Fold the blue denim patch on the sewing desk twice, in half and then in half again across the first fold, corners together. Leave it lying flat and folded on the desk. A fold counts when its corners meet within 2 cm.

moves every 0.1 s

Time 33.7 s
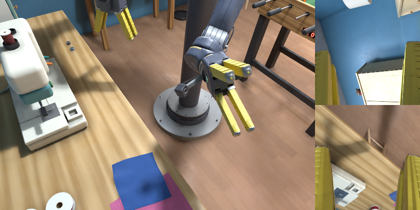C549 R460619442500600500592500461110e418559517 L536582321511474404538590480110e554633452

L438475508481509441500e532505487
L435481511479508441500e532501482
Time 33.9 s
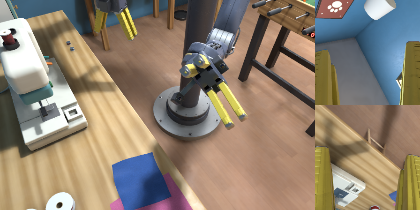C549 R460619442500600500592500461110e418559517 L522577323490460409571561465110e560634449

L435492513478507441500e532498480
L438505514477507442500e532496479
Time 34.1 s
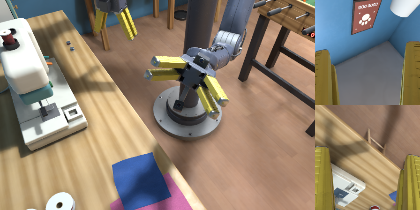C549 R460619442500600500592500461110e418559517 L508576326467455417587519455110e566634446

L442519514477507444500e532494478
L449533513478507445500e531492478
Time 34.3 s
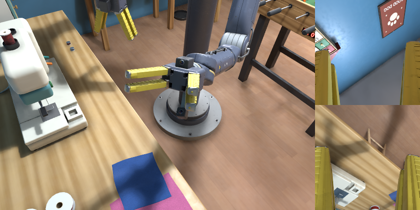C549 R460619442500600500592500461110e418559517 L498580328451458424587485452110e572633441

L459543511479508447500
L469549509481508451500e528488478
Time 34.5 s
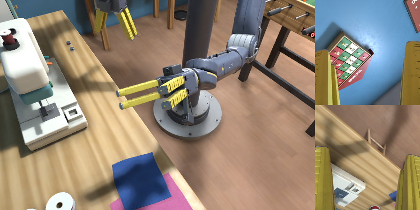C549 R460619442500600500592500461110e418559517 L487592332429474435564438455110e579631437

L479552506484508454500e523487480
L487551504486509458500e521486480
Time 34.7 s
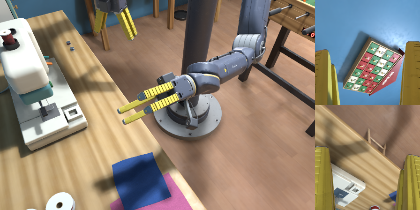C549 R460619442500600500592500461110e418559517 L483603333420492441538416461110e583629433

L497547501489510462500e520483479
L503541500491510467500e518482479
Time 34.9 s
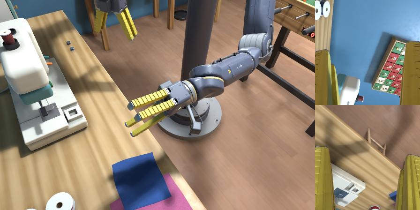C549 R460619442500600500592500461110e418559517 L483614333416509447511406467110e588626429

L506533499493510472500e516481479
L508527498496509475500e513480480
